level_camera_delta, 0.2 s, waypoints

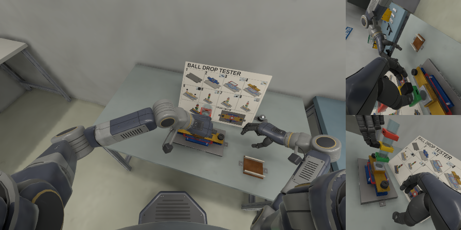R 342 601 276, -33 94 12, -52 -29 80, 54, tips 15 12 125, 24 81 126, 6 81 125, -10 40 66, -21 40 59. L 118 545 284, 18 89 42, -95 4 32, 40, tips 15 -19 125, 24 -74 126, 6 -75 125, -10 -40 66, -22 -39 59. Base. Head 0 56. Camera 735, 0 83 56, 100 0 0

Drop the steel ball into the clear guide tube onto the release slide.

R548509521496516493501t500500500m500500500r500499499l499500500 L472487479495495501499t500500500i500500500m500501500r500500500l500500500
